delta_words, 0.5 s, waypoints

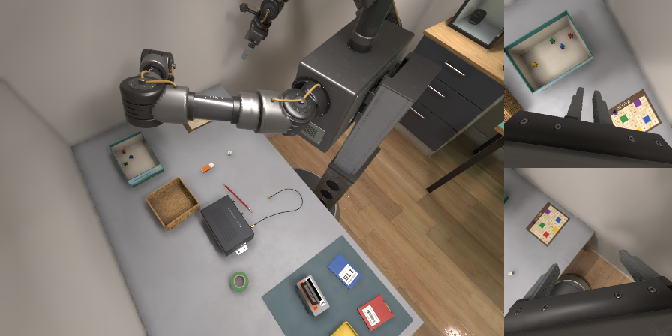R 4 697 998, -45 89 12, 10 -8 99, 110. L -347 813 679, -34 94 2, 15 3 99, 18. Base. Camera 969, 4 87 50, 100 -4 0

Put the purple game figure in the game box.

R right 0 L right 64 down 26 away 63 cw 21 tipright 3 open 9 B500500500
